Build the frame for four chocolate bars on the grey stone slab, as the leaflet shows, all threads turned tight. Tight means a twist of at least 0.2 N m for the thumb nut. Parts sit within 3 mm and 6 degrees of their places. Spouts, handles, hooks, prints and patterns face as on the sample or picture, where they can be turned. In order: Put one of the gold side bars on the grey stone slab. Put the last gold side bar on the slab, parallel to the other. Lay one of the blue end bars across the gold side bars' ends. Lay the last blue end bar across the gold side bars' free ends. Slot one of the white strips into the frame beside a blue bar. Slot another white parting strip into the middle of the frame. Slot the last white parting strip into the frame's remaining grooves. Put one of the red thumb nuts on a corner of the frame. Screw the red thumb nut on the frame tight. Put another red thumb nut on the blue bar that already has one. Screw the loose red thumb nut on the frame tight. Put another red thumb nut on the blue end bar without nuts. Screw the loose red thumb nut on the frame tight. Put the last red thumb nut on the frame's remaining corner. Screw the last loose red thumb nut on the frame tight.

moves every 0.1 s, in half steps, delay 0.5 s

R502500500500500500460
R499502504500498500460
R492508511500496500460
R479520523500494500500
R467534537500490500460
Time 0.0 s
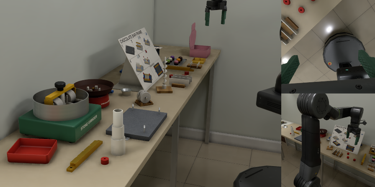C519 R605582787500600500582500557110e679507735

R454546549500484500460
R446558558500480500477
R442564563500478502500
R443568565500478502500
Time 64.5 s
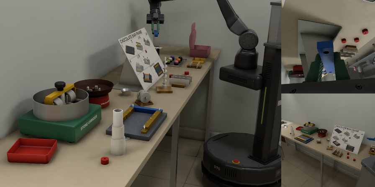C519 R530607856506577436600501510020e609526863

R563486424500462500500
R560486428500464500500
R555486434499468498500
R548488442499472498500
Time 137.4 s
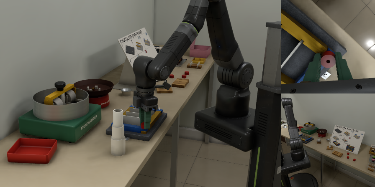C519 R507649588500600500527500404025e562521615

R501498504500612500500
R501498504500612500500
R501498504500612500500
R501498504500612500500
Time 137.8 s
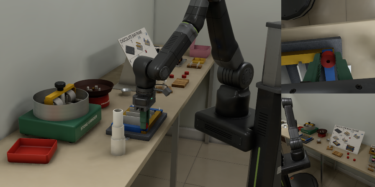C519 R507649587500600500447500415025e562521615

R503498505500612500500
R503498505500612500500
R503498505502612499500
R503498505502612499500
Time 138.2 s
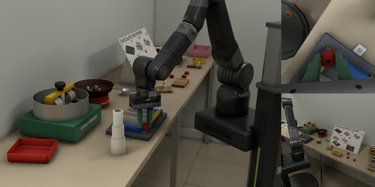C519 R506649587500600500402500482025e562521615

R503498505500612500500
R505498504499612498500
R505498504499612498500
R505498504501612497500
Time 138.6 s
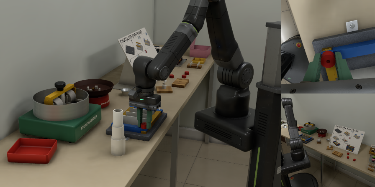C519 R506649587499600500421500562025e562521615

R504498502499612498500
R504498502500612500500
R504498502500612500500
R504498502499612498500
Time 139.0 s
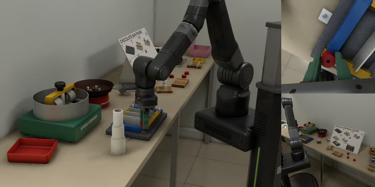C519 R506649587499600500493500600025e562521615

R504498502499612498500
R503498501499612498500
R503498501500612500500
R503498501500612500500
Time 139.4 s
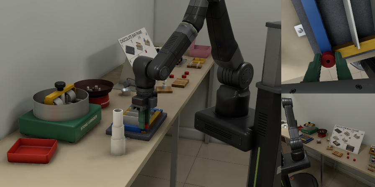C519 R506649588499600500570500572025e562521615

R503496501500604500510
R503496501500564500509
R501496502500522500500
R501498502500504500500
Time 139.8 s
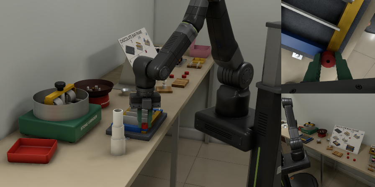C519 R506649588500600500600500496025e562521615

R501500502500494500500
R501500502500460500500
R501498502500424500500
R501498502500408500500
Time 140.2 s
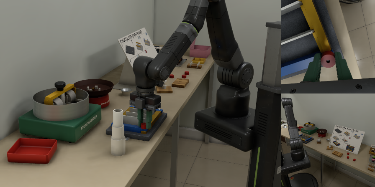C519 R506649588500600500580500441035e562521615

R501498502500404500500
R499500503500404500500
R499500503500404500500
R501500502499404498500
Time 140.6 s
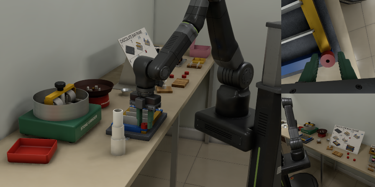C519 R507649588500600500590500457035e562521615

R501498502499404498500
R501498502500404500500
R501498502500404500500
R501500502500404500500
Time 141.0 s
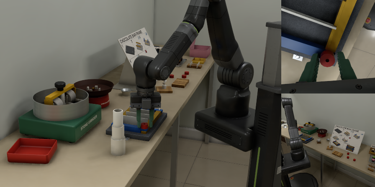C519 R506649588500600500596500527034e562521615

R500500500498406501500
R501498502498406501500
R501498502500410500500
R501500502500444500500
